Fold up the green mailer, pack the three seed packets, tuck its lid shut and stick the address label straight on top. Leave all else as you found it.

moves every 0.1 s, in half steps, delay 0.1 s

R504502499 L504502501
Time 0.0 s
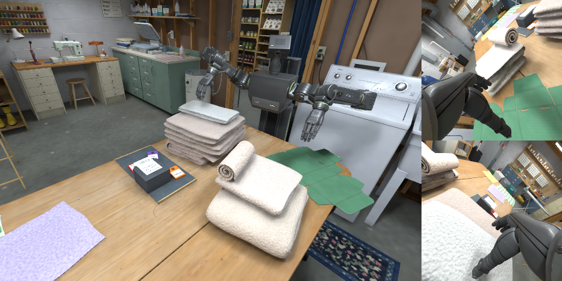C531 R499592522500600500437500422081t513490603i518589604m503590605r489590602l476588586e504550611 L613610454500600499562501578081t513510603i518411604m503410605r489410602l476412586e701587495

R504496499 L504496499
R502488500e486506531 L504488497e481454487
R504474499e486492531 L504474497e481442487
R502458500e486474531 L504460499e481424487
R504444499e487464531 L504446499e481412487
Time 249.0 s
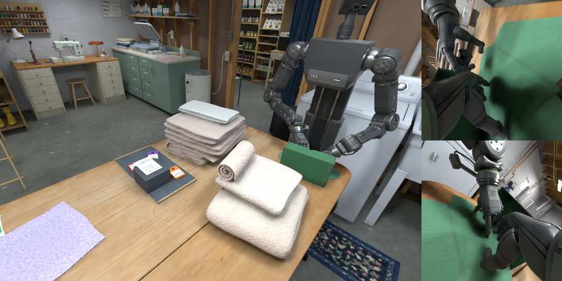C531 R630653479502595469509469405020t513517591i514562591m505537563r492534556l483533550e608612586 L639662457473590466581502441064t510512601i513409603m505463562r492466556l482467550e730609492

R543466557523518502500
R535478544516514501500
hold
hold
hold
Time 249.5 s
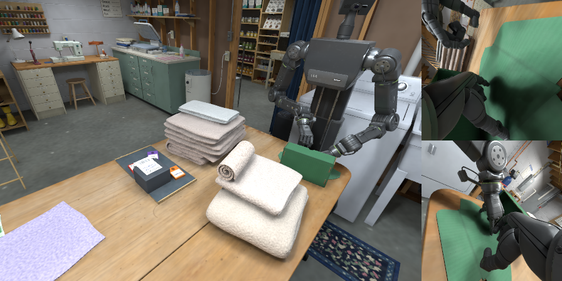C531 R636647488499598480501480402020t513517591i514562591m505537563r492534556l483533550e618612592 L639662457473590466581502441064t510512601i513409603m505463562r492466556l482467550e730610491

R500504500502500500500
hold
hold
R500502498
hold
hold
hold
hold
hold
hold
Li506516504
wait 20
Li507516505
hold
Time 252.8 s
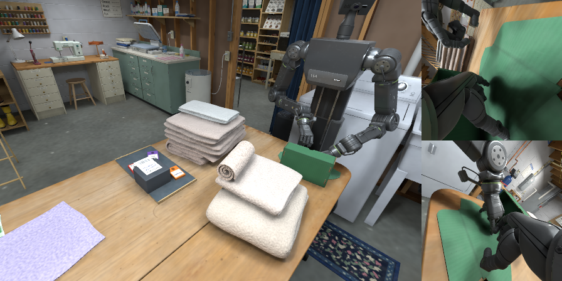C531 R636647489499598481500481402020t513517591i514562591m505537563r492534556l483533550e618612592 L639662457473590466581502441064t510512601i513409603m505463562r492466556l482467550e730609491

hold
hold
R507512513500514500500 Lt505494502
R511522526500528500500
R516528540500540500500 Lt506494502
R516532544500544500500
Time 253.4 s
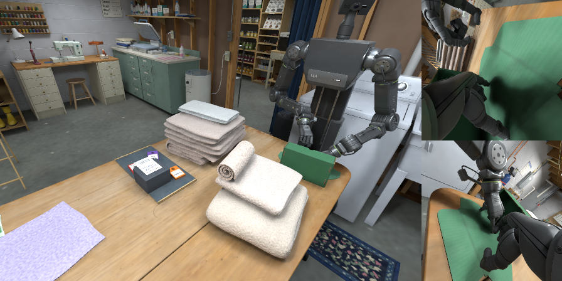C531 R637648490499598481495481402020t513517591i514562591m505537563r492534556l483533550e622612594 L639662457473590466581502442063t510512601i513409603m505463562r492466556l482467550e730609492

R517536546500546500500
R516542544502544502500e594474533
R513556534502536502500e561482519
R508566521500526502500e535490504 Li506516504
R502566510500516500500e519498494
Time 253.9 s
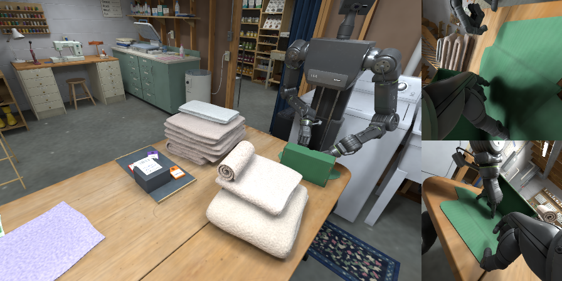C531 R640655499493598482467481407020t513517591i514562591m505537563r492534556l483533550e641607602 L639662457473590466581502442063t510512601i513409603m505463562r492466556l482467550e730610492

R498558500500508500500
R495540493 Lt506495502
R492522487
R489512486
R489510484t501499501
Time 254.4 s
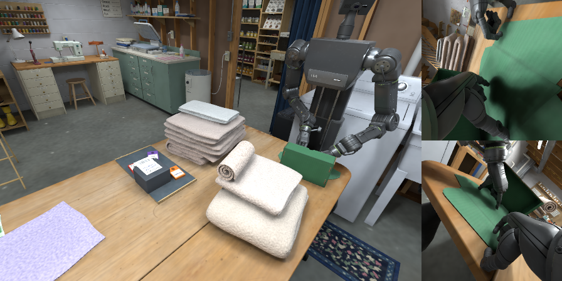C531 R640664499492598483461481410020t513517590i514562591m505537563r492534556l483533550e643608600 L639662457473590466581502442063t510512601i513409603m505463562r492466556l482467550e730609492

R489510484
R489510486
Rt501499502
hold
hold
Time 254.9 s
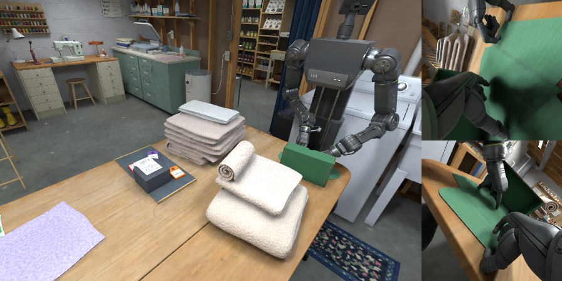C531 R639664498492598483461482410022t514515590i514562591m505537563r492534556l483533550e642609598 L639662457473590466581502442063t509512601i512409603m505463562r492466556l482467550e730609492

hold
hold
Rt500502501
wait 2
Rt499503501
Rt499504501
Li507515505
hold
Rt500505501
Li507515504
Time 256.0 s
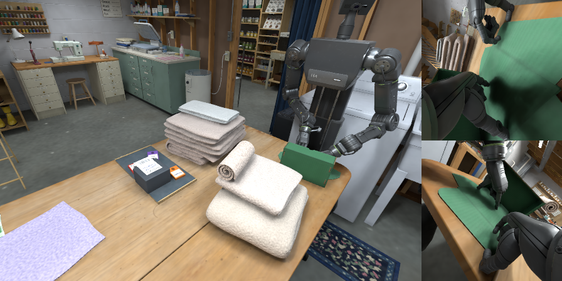C531 R639664498492598483460482410023t514514590i514562591m505537563r492534556l483533550e642609598 L639662457473590466581502442063t509512601i513410603m505463562r492466556l482467550e730610491

R492512491t500506501
hold
R492510489t500507501
R492508489
R492506489t500508501
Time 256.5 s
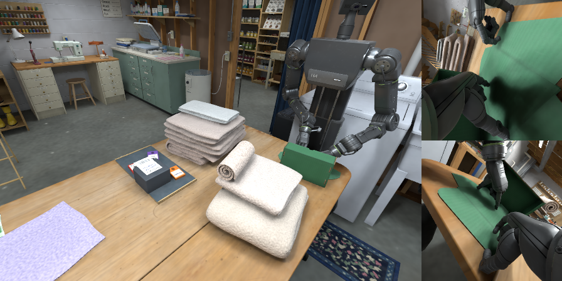C531 R638664497492598484460482410023t514514590i514562591m505537563r492534556l483533550e642609598 L639662457473590466581503442063t510512601i513410603m505463562r492466556l482467550e730609491

R492504489
R492500489t500509500
R492496491t500510499
R492494491t500511499
R494490491
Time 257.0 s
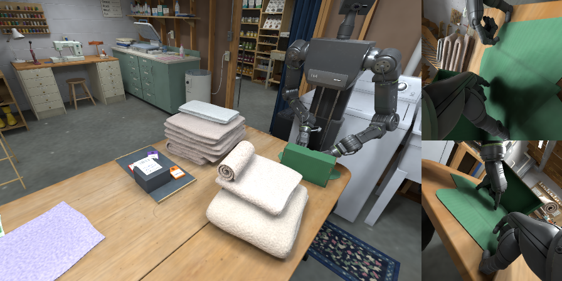C531 R638663497492598483461481410025t514513592i514562591m505537563r492534556l483533550e642609598 L639662457473590466581503442063t510512601i513410603m505463562r492466556l482467550e730610491

R494490491 Lt506495502
Lt505495502
Rt500511497 Lt506495502
Lt502494502
Lt506495502
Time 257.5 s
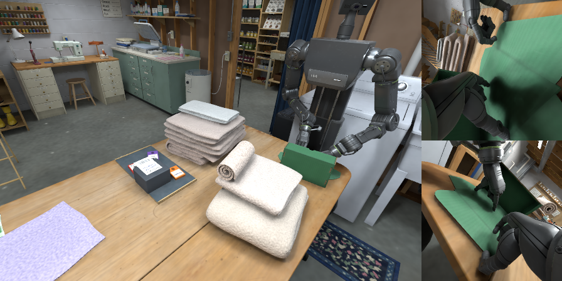C531 R638661497492598483461481410025t514512593i514562591m505537563r492534556l483533550e642609598 L639662457473590466581503442063t510512601i513411604m505463562r492466556l482467550e730609492

Lt503494502i508514504
Lt507495502
hold
Rt500511497
Lt506495502
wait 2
Rt500511497 Lt504494502
Lt506494502
hold
Rt501511497 Lt506495501
Lt504494502
Lt506495502
hold
Lt506494502
Rt501511497
hold
Lt504494502
hold
Rt502511497 Lt506495502
Li509514504
hold
Lt505494502
Lt506494502
Lt505494502
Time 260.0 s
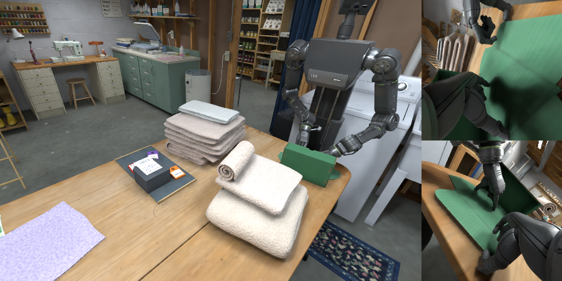C531 R637661497492598483461481410025t515512592i514562591m505537563r492534556l483533550e641609598 L639662457473590466581503442063t510512601i513411604m505463562r492466556l482467550e730609492

Lt506494502
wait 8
R494496489
R491492485500498500500
R491488483
R491486483
R491484483t501512497 Lt506495501
R491482483 Lt505495501
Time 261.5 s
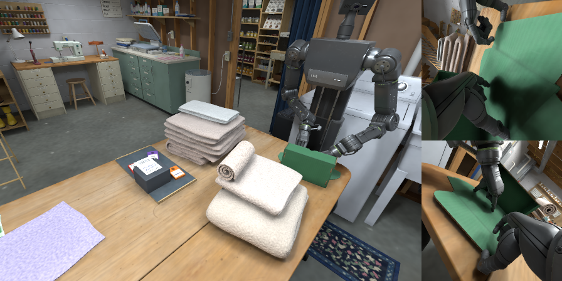C531 R637660496492598483461482410025t516512592i514562591m505537563r492534556l483533550e640609598 L639662457473590466581503442062t510512601i513411604m505463562r492466556l482467550e730609492

R490480479498496500500
R490480478498494500500t500512497 Lt506495502
R487478474500486500500 Lt505495502
R487478476500480500500t498498500
R485474472498470500500t498494501
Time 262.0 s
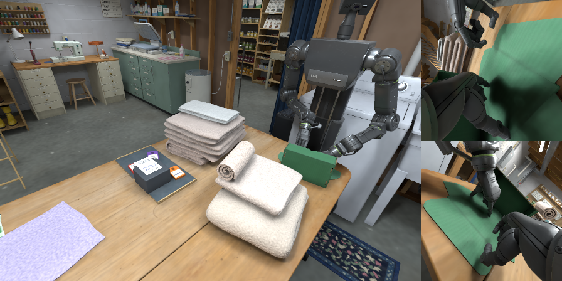C531 R635655492492598482465481408014t516523589i514562591m505537563r492534556l483533550e638610596 L639662457473590466581503442062t511512601i513411604m505463562r492466556l482467550e730609492

R484476466496464501500
R484480466496462501500t499496501
R484488470494466501500
R487494476494470499500
R487498476492472500500
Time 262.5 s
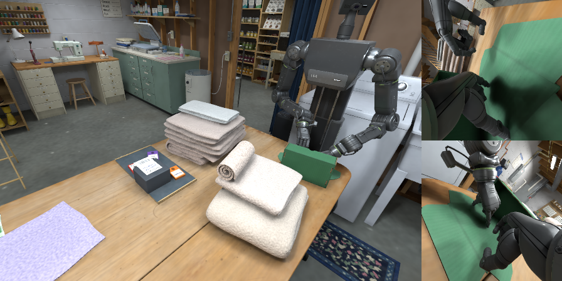C531 R632651486496598479487478403021t514517590i514562591m505537563r492534556l483533550e623612592 L639662457473590466581503442062t511512601i513411604m505463562r492466556l482467550e730609492

R484502470490470500500
R479508465488468500500
R477516462487470498500
R475522462487474498500 Li510514504
R475530466489480498500
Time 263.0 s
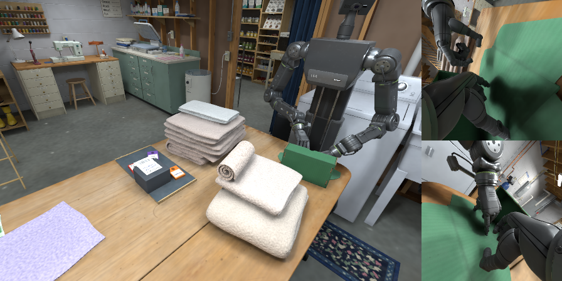C531 R629652480501596472507472404021t514516591i514562591m505537563r492534556l483533550e609611587 L639662457473590466581503442062t511512601i513412604m505463562r492466556l482467550e730609492

R478534470491484498500
R483540475494488499500
R486542480494490499500
R492534487 Li509513503
hold
